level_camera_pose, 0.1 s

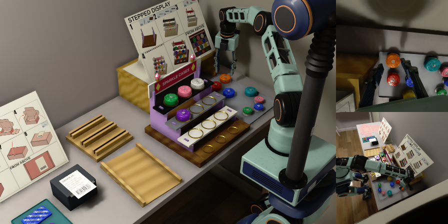R 259 1136 1819, 1 100 0, 91 -1 -42, 61. Base. Camera 1206, -1 61 79, 100 1 0
R565784705501600500591499458061 B500500500

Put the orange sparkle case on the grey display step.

R565785705501600500591500458061
